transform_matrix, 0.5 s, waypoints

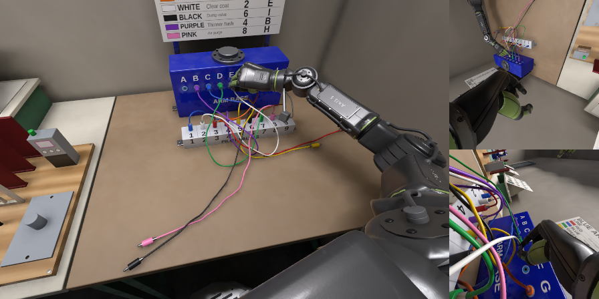R 619 -327 131, 78 15 -61, 22 84 50, 1, tips 16 35 124, 16 58 126, 7 45 63, -10 43 56, -22 42 51. L 635 165 483, 81 2 -59, 38 75 54, 14, tips 15 -26 124, 15 -68 126, 6 -43 74, -10 -40 66, -21 -39 60. Base. Head -26 49. Camera 94 -36 505, 59 -29 -75, -44 -90 0
right matrix: -0.581 0.224 0.782 0.619 0.523 0.839 0.148 -0.327 -0.623 0.495 -0.605 0.131; gripper: 0.001; thumb: 0.016 0.035 0.124; index: 0.016 0.058 0.126; middle: 0.007 0.045 0.063; ring: -0.010 0.043 0.056; little: -0.022 0.042 0.051
left matrix: -0.453 0.382 0.805 0.635 0.661 0.750 0.017 0.165 -0.598 0.540 -0.592 0.483; gripper: 0.014; thumb: 0.015 -0.026 0.124; index: 0.015 -0.068 0.126; middle: 0.006 -0.043 0.074; ring: -0.010 -0.040 0.066; little: -0.021 -0.039 0.060
base: 0.000 0.000 0.000
head: -0.452 0.851

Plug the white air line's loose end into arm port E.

right matrix: -0.581 0.224 0.783 0.624 0.523 0.839 0.148 -0.329 -0.624 0.495 -0.605 0.132; gripper: 0.000; thumb: 0.017 0.054 0.117; index: 0.019 0.038 0.118; little: -0.021 0.041 0.051
left matrix: -0.453 0.382 0.806 0.634 0.661 0.750 0.017 0.165 -0.598 0.540 -0.592 0.483; thumb: 0.016 -0.025 0.124; index: 0.015 -0.068 0.125
head: -0.450 0.851
